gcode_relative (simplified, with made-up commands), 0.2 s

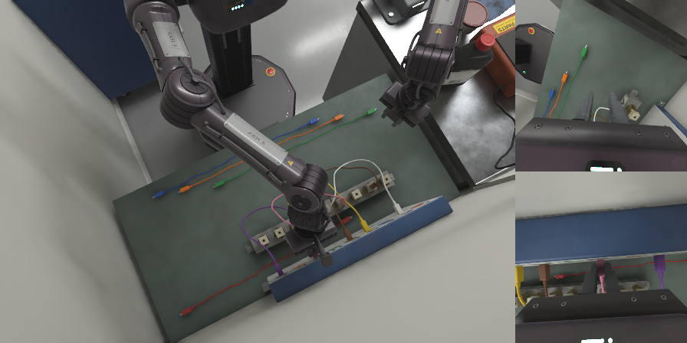R 741 -124 184, 41 0 -91, 0 -100 0, 12. L 520 236 180, 0 0 -100, 94 35 0, 26. Base. Camera 685 -252 1143, -19 9 -98, 44 90 0

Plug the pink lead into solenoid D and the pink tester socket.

T1 G91 G1 X4.5 Y-0.1 Z0.6 A0.0 B0.0 C0.0 S0.0
T2 G91 G1 X-0.7 Y0.0 Z0.3
M100 (base) -0.4 0.0 0.0
